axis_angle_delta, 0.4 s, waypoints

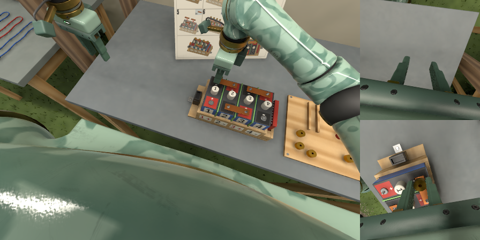R 459 -3 115, 0 0 -100, 99 -10 0, 25. L 373 368 174, 0 0 -100, 13 99 0, 42. Base. Head 19 68. Camera 119 19 497, 36 12 -92, 32 -95 0

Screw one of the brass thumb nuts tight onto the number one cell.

right position: 0.0 0.0 -0.3; rotation: 0.01 0.01 -1.00 3.8; gripper: 0.1
left position: 0.0 0.0 0.0
base: 0.0 0.0 0.0
